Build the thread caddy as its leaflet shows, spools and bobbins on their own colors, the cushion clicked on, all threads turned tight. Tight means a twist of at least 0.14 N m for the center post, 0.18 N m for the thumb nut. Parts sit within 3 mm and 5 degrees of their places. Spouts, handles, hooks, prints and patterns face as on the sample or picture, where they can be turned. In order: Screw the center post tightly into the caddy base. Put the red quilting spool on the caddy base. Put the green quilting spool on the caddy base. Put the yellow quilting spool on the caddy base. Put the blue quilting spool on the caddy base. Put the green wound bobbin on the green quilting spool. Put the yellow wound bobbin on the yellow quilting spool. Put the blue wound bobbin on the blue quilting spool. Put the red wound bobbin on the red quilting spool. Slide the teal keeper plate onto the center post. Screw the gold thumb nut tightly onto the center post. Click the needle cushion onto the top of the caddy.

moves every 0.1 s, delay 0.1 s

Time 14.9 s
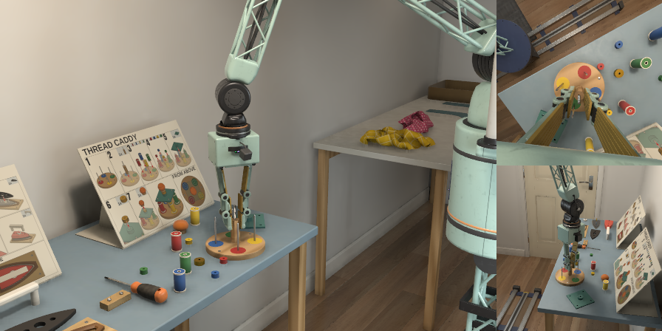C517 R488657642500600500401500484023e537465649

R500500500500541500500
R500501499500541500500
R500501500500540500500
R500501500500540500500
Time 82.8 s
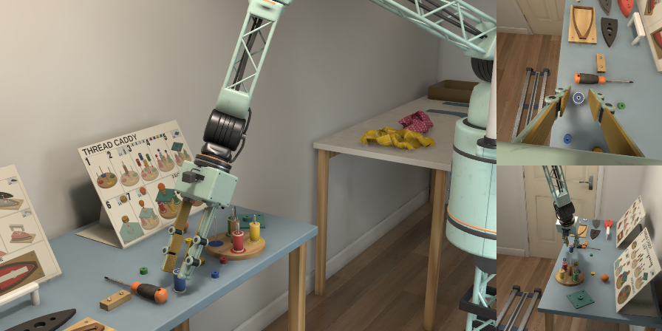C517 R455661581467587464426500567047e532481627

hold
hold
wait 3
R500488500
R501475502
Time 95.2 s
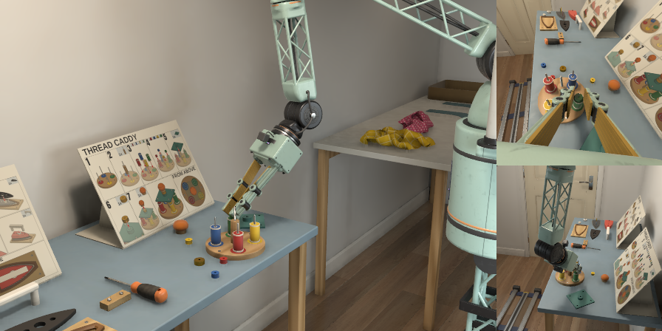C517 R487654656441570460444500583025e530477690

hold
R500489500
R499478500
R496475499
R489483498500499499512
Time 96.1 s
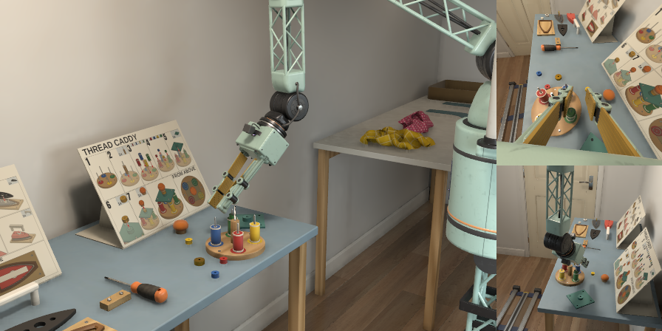C517 R476650654442571460443500582037e534471687

R462524495501500500500
R468521495501500500500
R477514497
R486508499
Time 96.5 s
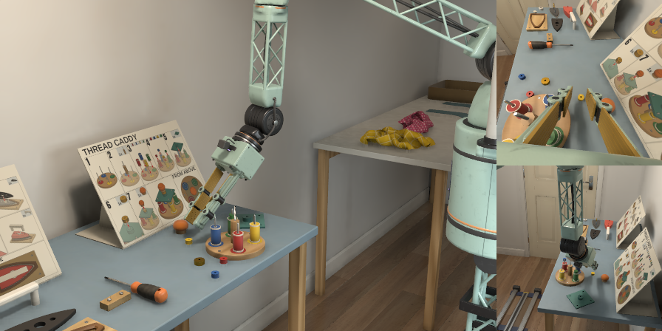C517 R460660652444573460442501582037e527481684

R493504500
R497503500
hold
hold
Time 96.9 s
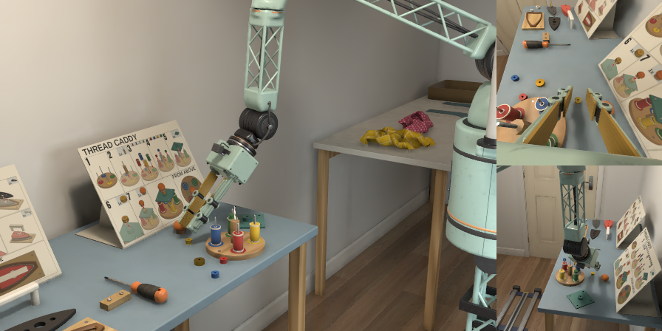C517 R457662651444572460443500582037e526484683

hold
R498508498
R497515497
R497518498
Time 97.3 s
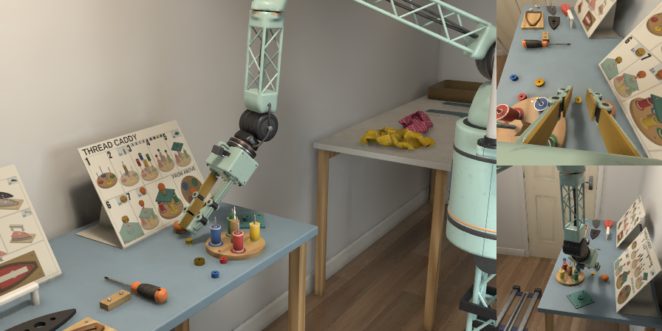C517 R457664651444572460443500582037e525485683

R498514499
R500511500
R499508500
R500504500
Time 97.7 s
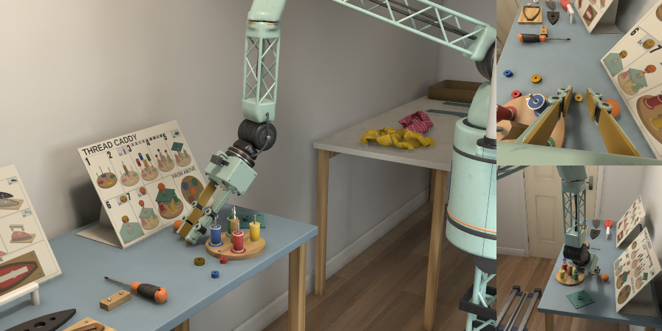C517 R456670651443572460443500582037e522492682

hold
hold
R500500500500500500477
hold
hold
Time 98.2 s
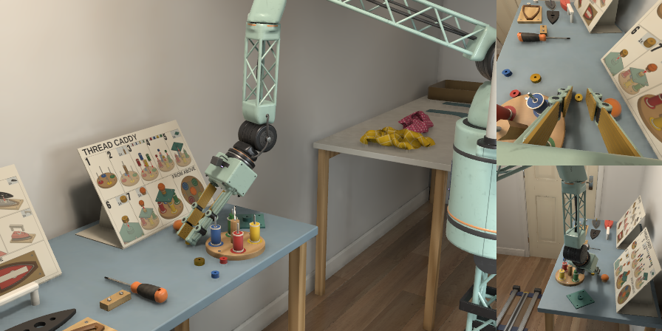C517 R456670651443572460443500582037e522493682

hold
hold
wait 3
R500488500
R500475500
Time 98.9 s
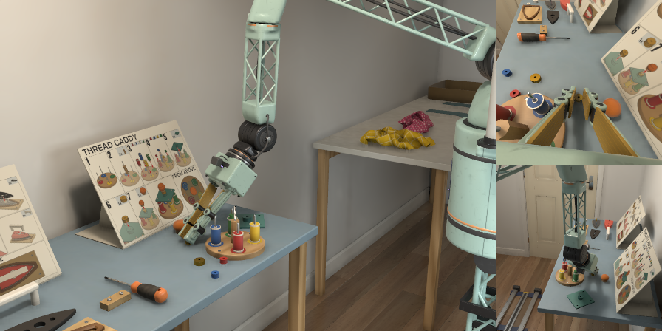C517 R456671651443572460443500582019e522493682

R501462500
R502455499
R509454498500498499500
R520457497500497500500
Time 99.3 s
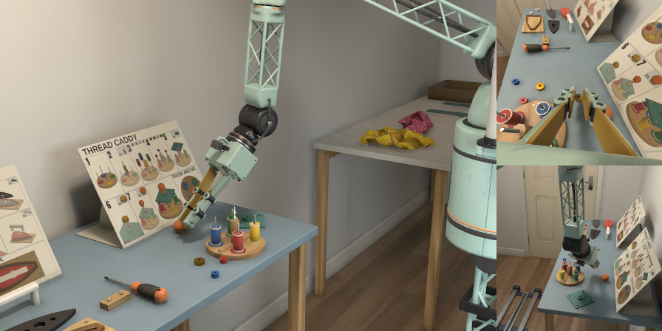C517 R457653650443572461443500582019e531474681

R532468496500496500500
R542479494499496500500
R547486493499495500500
R549490493499495499500
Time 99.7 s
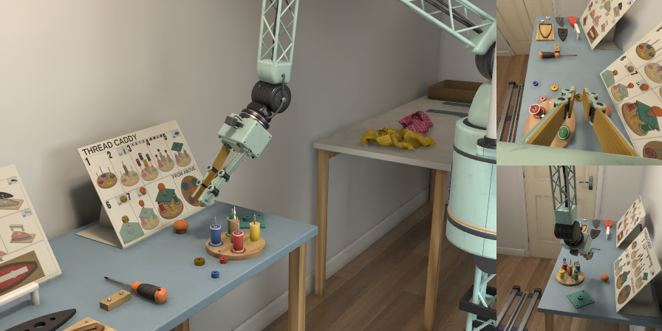C517 R469641649444572459440499580019e537464681

R549491493499495499500
R548492493499495499500
R545495494
R539499495499496498500
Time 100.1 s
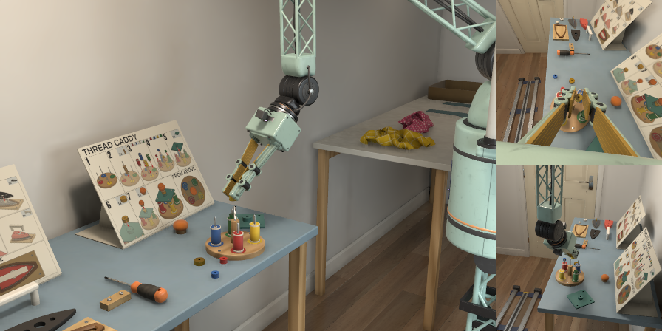C517 R490637646446572457436498577019e542458682

R525511496
R513522498
R505523499
R502515500499499500500
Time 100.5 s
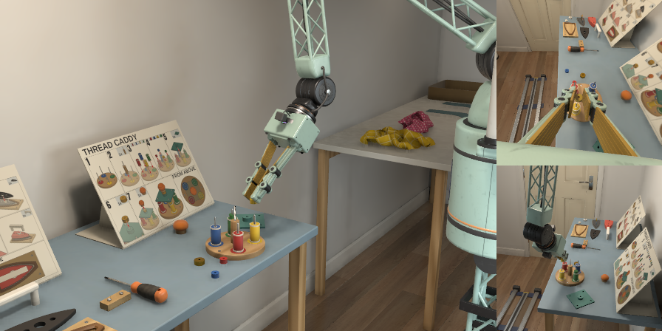C517 R502640644448573454434500575019e539461683

R501508500
R500505500
hold
hold
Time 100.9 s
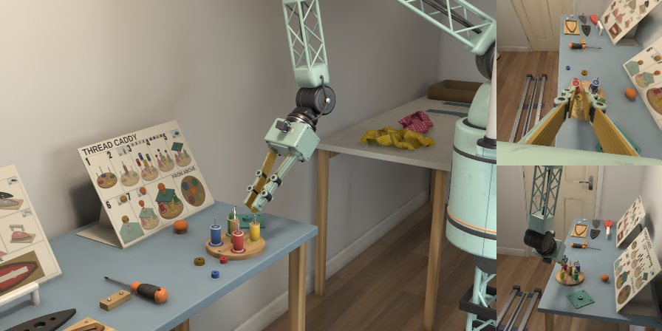C517 R502645644449572453433500574019e536466685

hold
hold
R500504501
R500508501
R500511500
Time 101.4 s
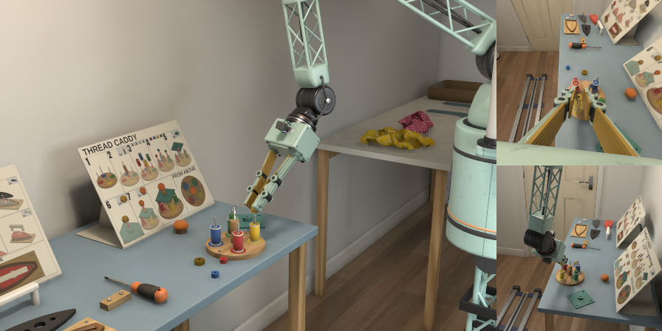C517 R502645644449572453433500574019e536467685

R500513500
R500514500
R500514500
R500510500
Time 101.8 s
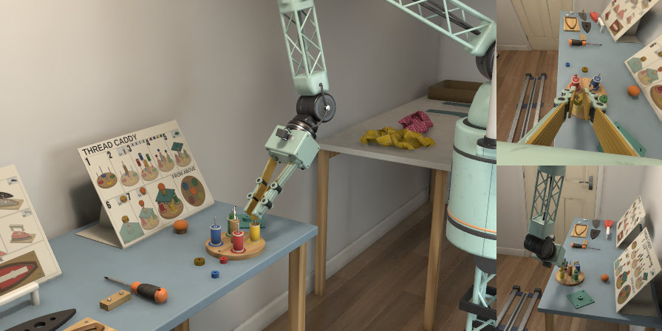C517 R502651644449572453433500574019e532473685

R500506500
R500503500
hold
hold
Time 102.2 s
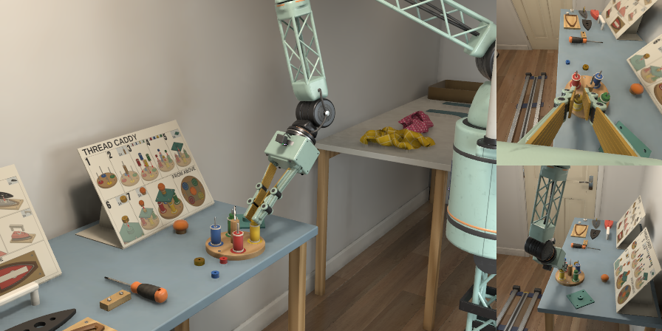C517 R502654644449572453433500574019e530476686

R500500500500500500510
R500500500500500500506
hold
hold
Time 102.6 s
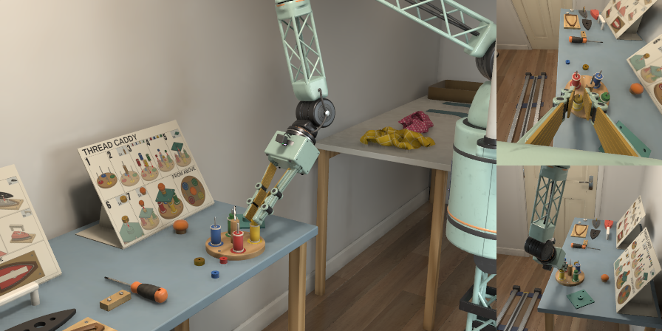C517 R502654644449572453433500574029e530476686

hold
hold
R500488500
R500474500
R499462498
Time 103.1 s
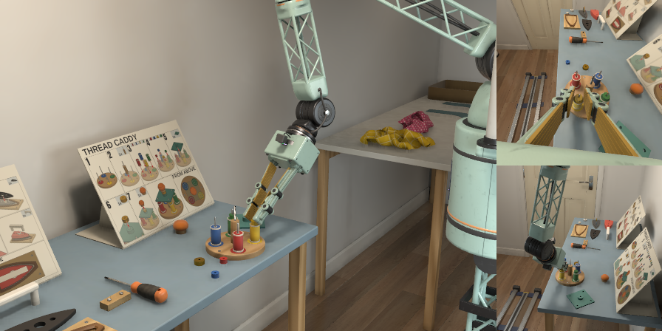C517 R502653644449572453433500574025e531474686

R496461494500499500512
R491475483
R485494472500499500500
R479513463500499500500
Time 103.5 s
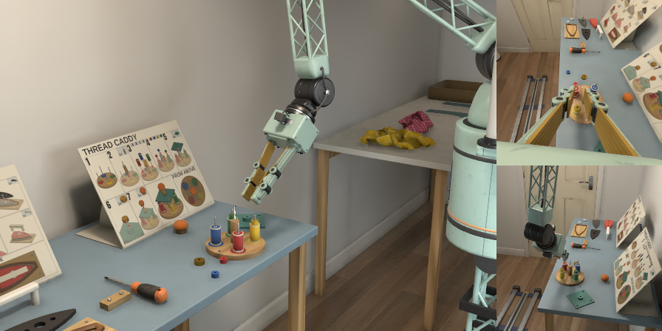C517 R501638641449572453432500574026e541459681

R477523460500498501500
R478526460
R478527460499499501500
R478527459499499501500
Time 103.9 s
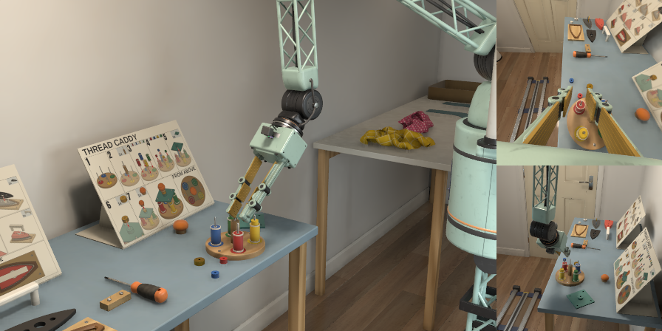C517 R491646625450572452431500572037e535467665

R478527460500499501500
R480525463500499501500
R484520469
R488514479500500501500
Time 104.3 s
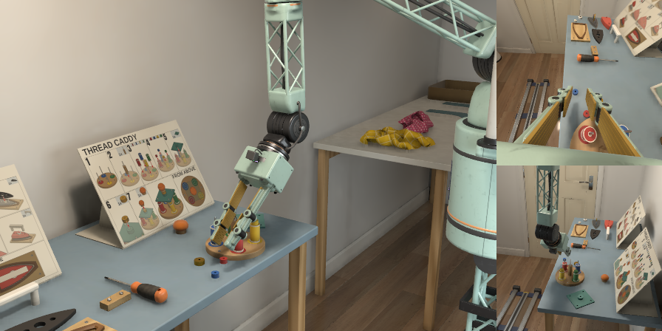C517 R482657608451572451429500570037e529478650

R493509487
R496505494
R498503496
hold
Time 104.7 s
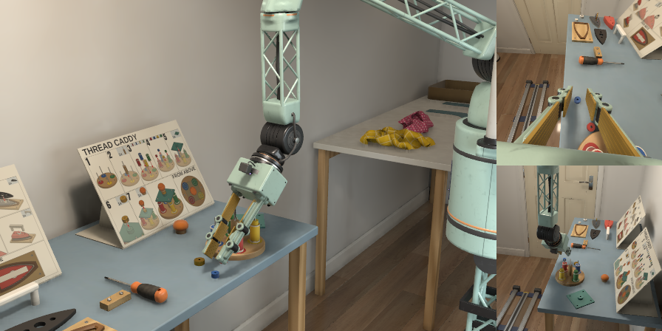C517 R478661601451572451429500570037e528483644

hold
hold
R499508499
R498516498
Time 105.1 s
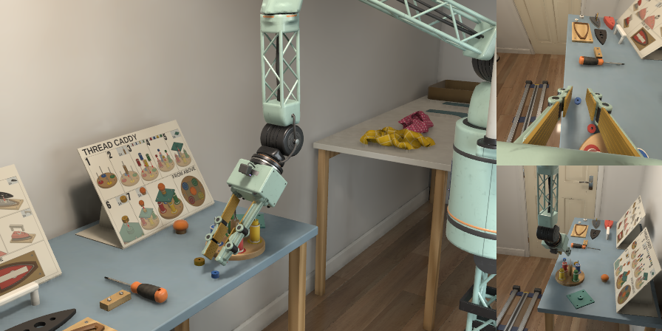C517 R478662600451572451429500570037e527483644

R498518498
R498514499
R499511500
R499509500
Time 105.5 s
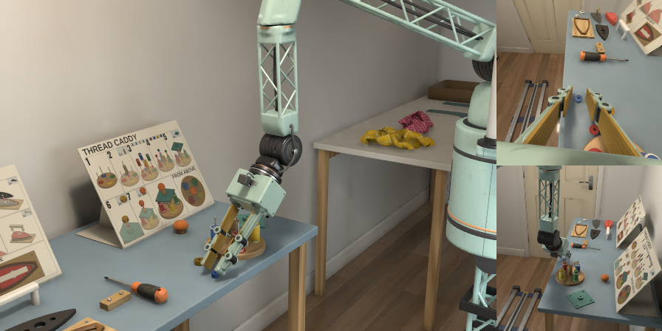C517 R477669600451572450429500570037e525490643

R500504500
hold
hold
R500500500500500500477
hold
